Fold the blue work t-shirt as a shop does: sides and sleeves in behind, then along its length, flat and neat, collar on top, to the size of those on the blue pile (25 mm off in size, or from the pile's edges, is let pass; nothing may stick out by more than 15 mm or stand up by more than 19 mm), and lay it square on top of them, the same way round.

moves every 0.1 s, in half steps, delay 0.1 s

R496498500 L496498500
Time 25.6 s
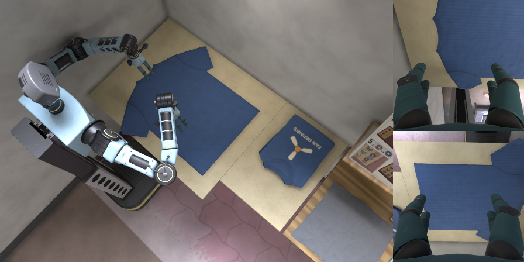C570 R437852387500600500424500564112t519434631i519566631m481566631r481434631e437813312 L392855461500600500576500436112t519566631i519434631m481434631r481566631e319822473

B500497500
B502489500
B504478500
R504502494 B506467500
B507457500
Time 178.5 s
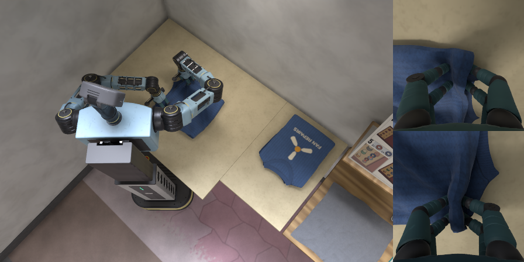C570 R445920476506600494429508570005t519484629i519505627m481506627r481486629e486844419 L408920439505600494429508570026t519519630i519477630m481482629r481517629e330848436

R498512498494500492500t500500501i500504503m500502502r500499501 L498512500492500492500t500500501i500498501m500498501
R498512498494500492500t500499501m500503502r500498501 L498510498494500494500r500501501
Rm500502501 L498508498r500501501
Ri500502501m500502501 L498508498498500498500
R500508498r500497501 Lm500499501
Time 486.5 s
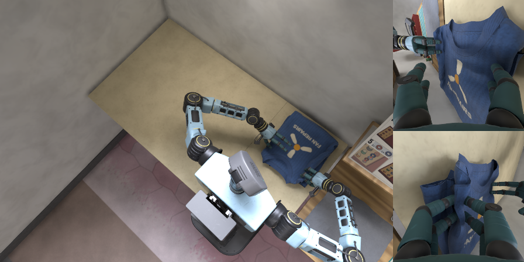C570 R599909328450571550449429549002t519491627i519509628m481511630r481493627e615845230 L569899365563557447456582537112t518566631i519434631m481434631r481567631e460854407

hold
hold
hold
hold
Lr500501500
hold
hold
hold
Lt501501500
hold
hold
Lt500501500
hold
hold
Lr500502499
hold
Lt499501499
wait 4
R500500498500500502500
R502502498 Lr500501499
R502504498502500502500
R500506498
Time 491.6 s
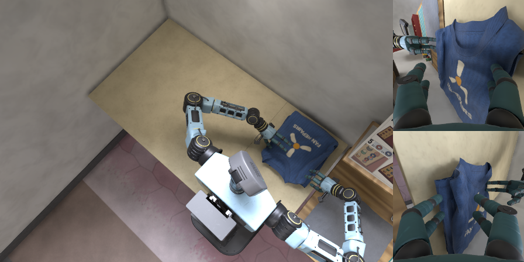C570 R606903322446567551452425546057t518463631i519536631m481536631r481464631e614840225 L569899365562558447456582537112t518566632i519434631m481434631r481566631e460854407

R504466486504498502500t500496500i500505500m500505500r500495500
R504466486502498502500 Lt501500499
R502472490502498502500
Lt501501499r500501500
hold
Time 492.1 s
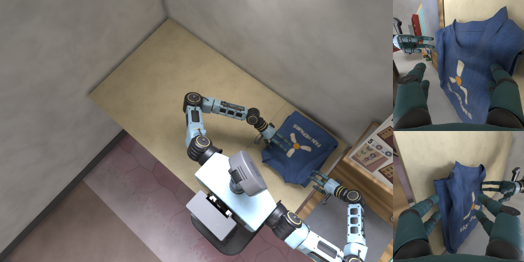C570 R607897319444565552452424544069t518458631i519542631m481542631r481458631e613836223 L569899365562558447456582537112t518565631i519434631m481434631r481565631e460854407

Lt500501500
hold
hold
hold
hold
R496500500
hold
hold
R498498500
R498498500 Lt500499501
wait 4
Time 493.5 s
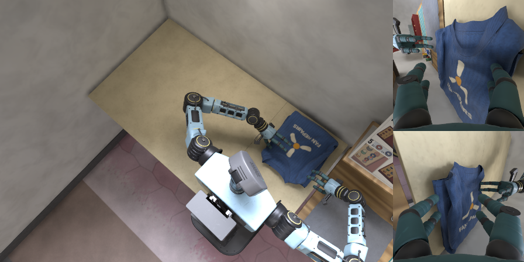C570 R607896319444564552452423543069t518458631i519542631m481542631r481458631e612836223 L569899365562558447456582537112t519565632i519434631m481434631r481566631e460854407

Lt500500499
hold
hold
Lr500500501
Lt500501500
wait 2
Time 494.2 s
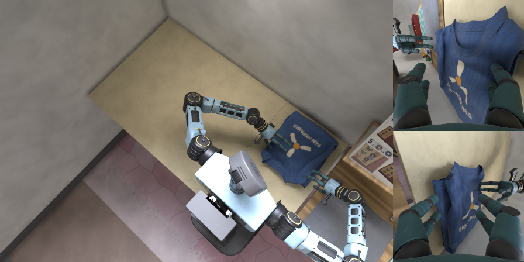C570 R607896319444564552452423543069t518458631i519542631m481542631r481458631e612836223 L569899365562558447456582537112t519566631i519434631m481434631r481566632e460854407

Lr500499500
Lt499500500r500499499
hold
Lr500500499
hold
R496496502502500502500t500496500i500503500m500503500r500497500
R494484508504502504500 Lt501500500r500501500
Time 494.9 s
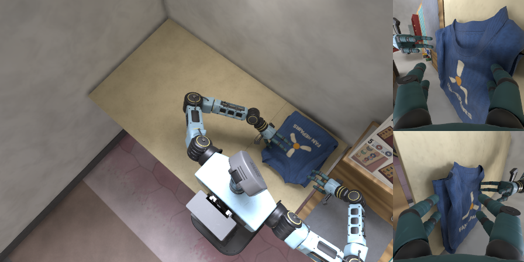C570 R607896319444564552452423543069t518458631i519542631m481542631r481458631e612836223 L569899365562558447456582537112t518566631i519434631m481434631r481565631e460854407

R490472516506504506500t500494500i500506500m500506500r500494500
R486464520506504508500
R482462522508504508500t500495500i500506500m500506500r500494500
R480466524508504508500
R480470524508504508500t500495500i500505500m500506500r500495500
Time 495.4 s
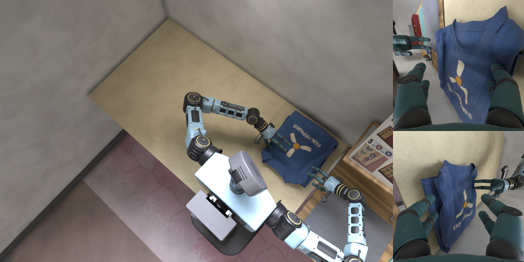C570 R605890323442560555457420541083t518451631i519549631m481549631r481451631e613836223 L569899365562558447456582537112t519566631i519434631m481434631r481566631e460854407

R478474526508504508500i500504500r500496500
R478478526506504506500t500495500i500506500m500506500r500494500
R476484528506504506500
R472488530506504504500t500495500i500506500m500506500r500494500
R468490536506504504500m500504500
